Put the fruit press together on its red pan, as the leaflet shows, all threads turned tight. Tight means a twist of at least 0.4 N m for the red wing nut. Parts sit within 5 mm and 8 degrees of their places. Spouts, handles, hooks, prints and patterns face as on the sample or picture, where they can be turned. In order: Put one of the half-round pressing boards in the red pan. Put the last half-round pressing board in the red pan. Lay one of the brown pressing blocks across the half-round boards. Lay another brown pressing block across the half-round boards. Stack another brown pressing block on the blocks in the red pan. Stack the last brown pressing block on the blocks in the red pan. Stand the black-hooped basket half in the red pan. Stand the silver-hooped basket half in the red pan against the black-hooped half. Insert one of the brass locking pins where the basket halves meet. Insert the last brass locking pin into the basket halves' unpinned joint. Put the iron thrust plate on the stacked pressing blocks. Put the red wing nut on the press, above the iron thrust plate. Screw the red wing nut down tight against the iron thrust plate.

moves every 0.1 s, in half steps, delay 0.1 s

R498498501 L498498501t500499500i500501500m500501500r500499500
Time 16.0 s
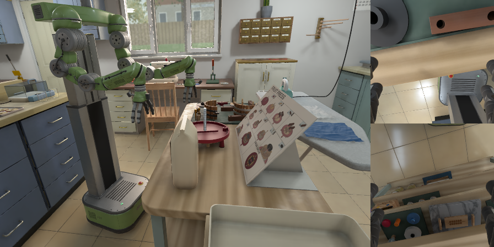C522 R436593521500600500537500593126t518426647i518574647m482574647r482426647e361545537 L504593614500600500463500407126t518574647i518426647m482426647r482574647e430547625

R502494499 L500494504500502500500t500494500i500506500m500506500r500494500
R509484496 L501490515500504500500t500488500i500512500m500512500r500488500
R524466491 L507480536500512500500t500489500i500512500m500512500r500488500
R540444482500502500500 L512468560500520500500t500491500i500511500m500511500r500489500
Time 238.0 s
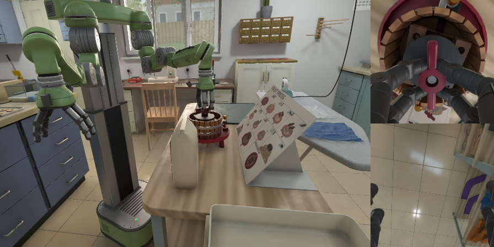C522 R405560390500600500600500505126t518426647i518574647m482574647r482426647e391525462 L519571480500600500475500597004t519510644i518489645m482490646r482510647e471514541

L497520506501578502500
L497522506503580501500
L497522506503580501500
L497522506503580501500
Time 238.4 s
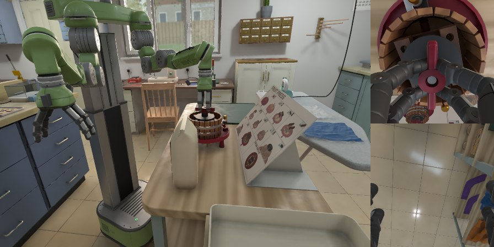C522 R405560390500600500600500505126t518426647i518574647m482574647r482426647e391525461 L519571480501600499530500595004t519510644i518489645m482490646r482510646e471517541

L497524506501580502500
L497524506501580502500
L495522507503580501500
L495522507503578501500
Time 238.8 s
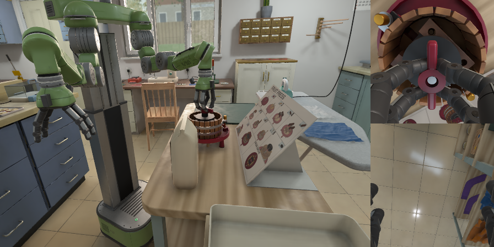C522 R405560390500600500600500505126t518426647i518574647m482574647r482426647e391525461 L519571480500600499576501565004t519509644i518489645m482490646r482510646e472520541

L495522507503574501500
L495522507501562502500
L495522507501550502500
L499500503500496500500i500541472m500540470r500454466
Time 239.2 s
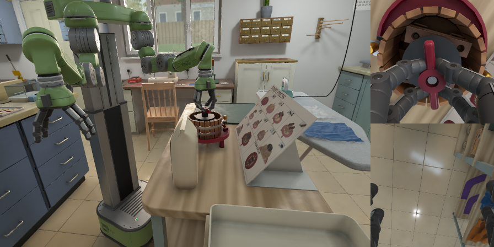C522 R405560390500600500600500505126t518426647i518574647m482574647r482426647e391525461 L519571480501600499597500525004t520508643i518488645m482492646r482512647e472522540

hold
hold
L499500503
hold
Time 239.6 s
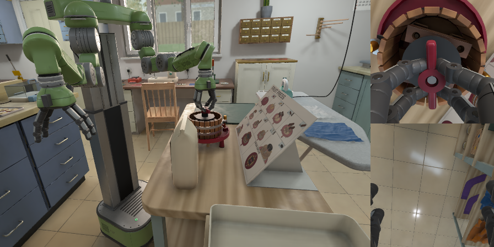C522 R405560390500600500600500505126t518426647i518574647m482574647r482426647e391525461 L519571480501600499595500531004t519509644i518489645m482490646r482510647e472522541

hold
L499506503500508500500
L498510505500516500500
L498516505500522500500
L497518506500526500500
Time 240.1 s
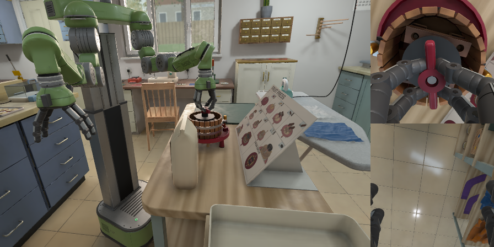C522 R405560390500600500600500505126t518426647i518574647m482574647r482426647e391525461 L519571480501600499596500527004t520508644i518488645m482491646r482511647e472522541

L497520506500522500500
L497522506
Lt498477486
hold
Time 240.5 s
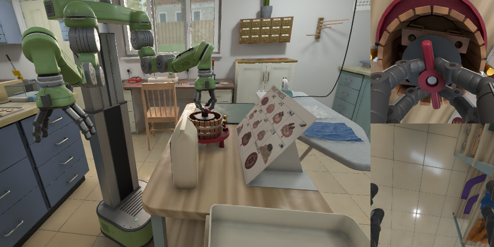C522 R405560390500600500600500505126t518426647i518574647m482574647r482426647e391525461 L519571480501600498598499517004t520507643i518487645m482493646r482513647e472524541

hold
L498512505501500502500
L499504503501492502500t499482489i500533481m500532479r500462477
L499502503501494502500t500493497i500512496m500512495r500486495
Lt500500499i500500501m500501500r500501501
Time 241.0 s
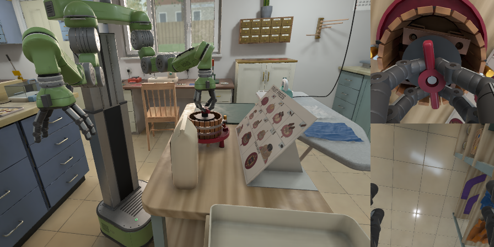C522 R405560390500600500600500505126t518426647i518574647m482574647r482426647e391525461 L519571480501600499598499522004t520508644i518487645m482492646r482512647e472523541

Lt500500499i500499500m500500499r500502500
Lt500501499i500498500m500499499r500502500
Lt500501500i500498500r500502500
Lt499506501i500494500m500493500r500506499
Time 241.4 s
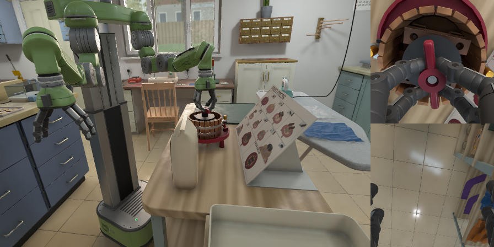C522 R405560390500600500600500505126t518426647i518574647m482574647r482426647e391525461 L519571480500600499597500522008t521510643i518485645m482490646r482515648e472523541

Lt499511502i500492500m500487500r500508499
Lt498514503i500491501m500485501r500505499
Lt498513503i500497501m500487501
Lt499503502i500501501m500497501
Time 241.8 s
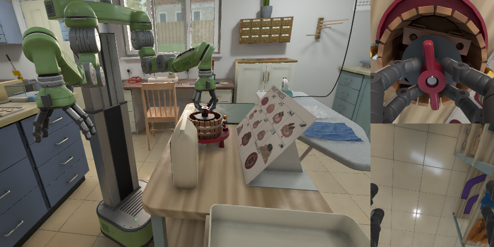C522 R405560390500600500600500505126t518426647i518574647m482574647r482426647e391525462 L519572480500600499598500522025t520519645i518478646m482480646r482521647e472523541

Lt499498500m500502500
Lm500504500
hold
Lt500499500
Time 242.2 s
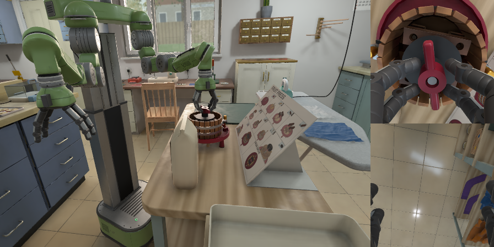C522 R405560390500600500600500505126t518426647i518574647m482574647r482426647e391525462 L519572480500600499598500522027t518522646i518479647m482479646r482521647e472523541

L499496503t500503500i500496500m500497500r500503500
L499488503t500509500i500491500m500491500r500509500
L498474505t500514500i500486500m500485500r500514500
L499450514t500517500i500483500m500482500r500517500
L500432528500498500500t500516500i500483500m500483500r500517500
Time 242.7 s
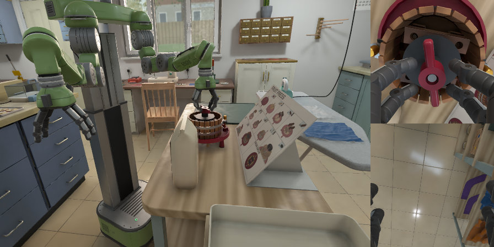C522 R405560390500600500600500505126t518426647i518574647m482574647r482426647e391525462 L519570480500600499598500522042t518530646i518471647m482471646r482529647e472521541

L498442558500492500500
L495466590500486500500
L496484608501484502500
L497490609501484502500
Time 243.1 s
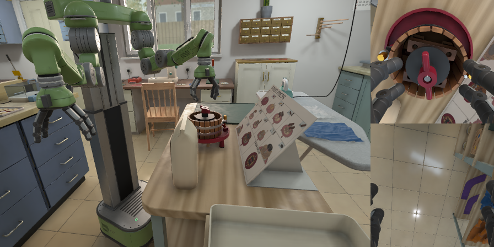C522 R405561390500600500600500505126t518426647i518574647m482574647r482426647e391525462 L519559490501600498596499527073t518545646i518455647m482455646r482545647e469517548

L498492598503486501500
L497494580503488501500
L496496555503492501500
L498500533501494502500
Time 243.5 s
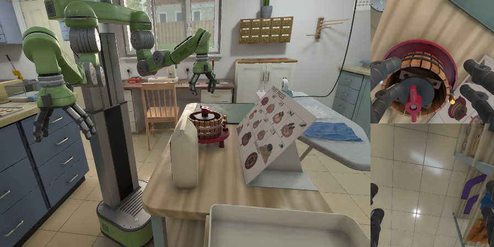C522 R405560391500600500600500505126t518426647i518574647m482574647r482426647e391525461 L519557510501600498593499536074t518545646i518455647m482455646r482545647e464518561

L500500516
hold
hold
hold
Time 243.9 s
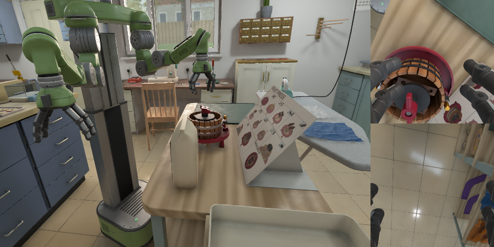C522 R405560390500600500600500505126t518426647i518574647m482574647r482426647e391525461 L519557513501600499592500538074t518545646i518455647m482455646r482545647e463518563

hold
hold
hold
hold
